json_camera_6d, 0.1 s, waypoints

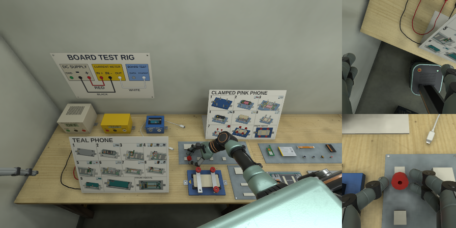R 106 238 867, -65 49 57, -4 -78 63, 31, tips 0 -25 145, 12 24 146, -12 23 146. L -524 212 508, -6 52 85, 94 -26 22, 126, tips 0 75 145, 12 -74 147, -12 -74 147. Base. Head -20 49. Camera 833, 0 -65 -76
{"right": {"position": [0.106, 0.238, 0.867], "rotation": [-0.757, -0.389, -0.525, -0.036, -0.777, 0.628], "gripper": 0.031, "thumb": [0.000, -0.025, 0.145], "index": [0.012, 0.024, 0.146], "middle": [-0.012, 0.023, 0.146]}, "left": {"position": [-0.524, 0.212, 0.508], "rotation": [-0.335, -0.815, 0.473, 0.941, -0.257, 0.222], "gripper": 0.126, "thumb": [0.000, 0.075, 0.145], "index": [0.012, -0.074, 0.147], "middle": [-0.012, -0.074, 0.147]}, "base": [0.000, 0.000, 0.000], "head": [-0.347, 0.856]}

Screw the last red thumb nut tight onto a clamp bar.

{"right": {"position": [0.105, 0.240, 0.869], "rotation": [-0.754, -0.398, -0.522, -0.036, -0.769, 0.639], "gripper": 0.021, "thumb": [0.000, -0.018, 0.145], "index": [0.012, 0.017, 0.146], "middle": [-0.012, 0.019, 0.146]}, "left": {"position": [-0.525, 0.212, 0.509], "rotation": [-0.336, -0.808, 0.484, 0.941, -0.258, 0.220], "gripper": 0.126, "thumb": [0.000, 0.075, 0.145], "index": [0.012, -0.074, 0.147], "middle": [-0.012, -0.074, 0.147]}, "base": [0.000, 0.000, 0.001], "head": [-0.345, 0.857]}
